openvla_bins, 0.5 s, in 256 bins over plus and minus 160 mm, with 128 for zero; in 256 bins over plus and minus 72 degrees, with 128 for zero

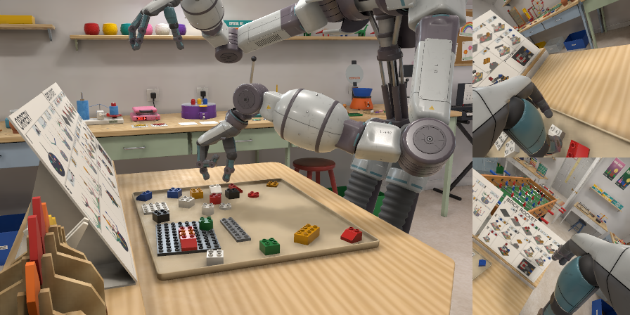R -247 -360 1434, 1 97 22, -90 10 -42, 119, tips 21 -14 152, 30 130 154, 6 130 155. L -58 49 1297, 1 98 21, 94 7 -34, 23, tips 21 -28 153, 22 -89 154, 9 -54 92. Camera 390, -1 -98 -22

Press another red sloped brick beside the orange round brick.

128 128 128 128 128 128 255 128 128 128 128 128 128 128 128 128 128 137 131 128 128 128 49 128 128 128 128 128 128 128 128 128
